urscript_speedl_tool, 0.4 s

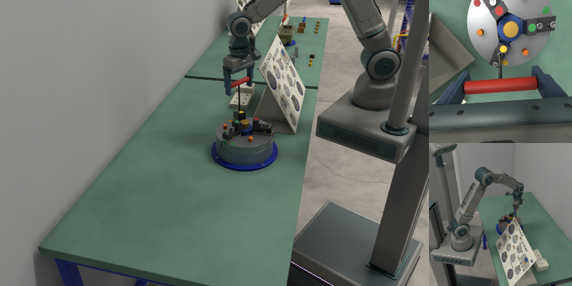R 66 601 1272, 0 100 0, -75 0 -67, 95. Base. Camera 1679, -2 55 84, 100 4 0

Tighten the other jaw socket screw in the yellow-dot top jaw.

speedl(in_tool([0.001, 0.000, 0.000, 0.00, -0.01, 2.00]), a=5)
rq_move(57)
set_base([0.000, 0.000, 0.000])
